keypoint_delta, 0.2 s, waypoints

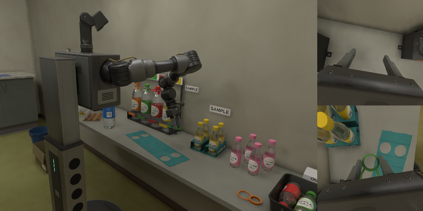R 136 472 1237, 31 93 -18, -51 0 -86, 49. L -406 500 1908, 38 85 35, 68 0 -73, 81. Base. Camera 629, 1 27 96, 100 -4 0

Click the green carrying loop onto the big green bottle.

R428462567485499532542498534 L500501499 B500500499
